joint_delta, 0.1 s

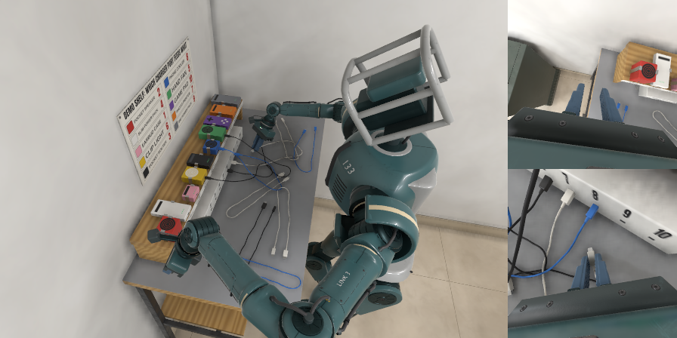R joints 17 58 -20 76 83 -64 -55, 485 -444 30, 34 34 -88, 71 -70 1, 12. L joints 122 63 -123 108 -101 59 -132, 534 322 279, 52 0 -86, 0 -100 0, 30. Torso joints 426. Base. Camera 218 692 1060, 17 -69 -71, -97 -23 -1

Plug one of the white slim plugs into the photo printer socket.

R502547525547527460531489 B500500500
